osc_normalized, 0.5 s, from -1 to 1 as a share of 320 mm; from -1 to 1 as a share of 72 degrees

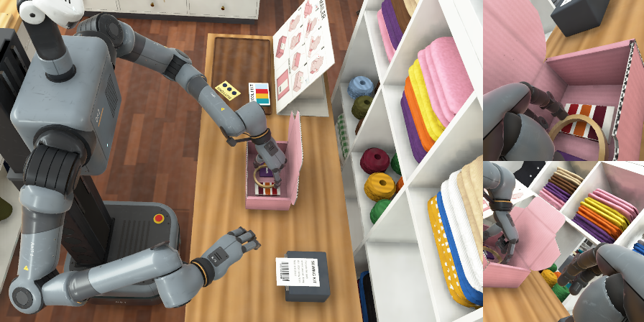R 474 -303 985, 38 33 -86, 65 56 51, 59, tips 17 9 124, 27 85 125, 6 85 124, -16 85 121. L 577 3 848, 1 0 -100, -73 68 -1, 56, tips 16 5 124, 28 -91 125, 6 -45 64, -14 -43 56. Base. Camera 439 -703 1991, 4 55 -83, 100 1 5

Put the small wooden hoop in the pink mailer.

[0.000, 0.000, 0.000, 0.000, 0.000, 0.000, -0.25, 0.000, 0.000, 0.000, 0.000, 0.000, 0.000, 0.000, 0.000, 0.000, 0.000, 0.000, 0.000, 0.000, 0.000, 0.000, 0.000, 0.000, 0.000, -0.35, -0.003, 0.034, -0.008, 0.001, -0.044, -0.001, 0.000, 0.000, 0.006, 0.000, 0.003, 0.007, 0.000, 0.000, 0.000]
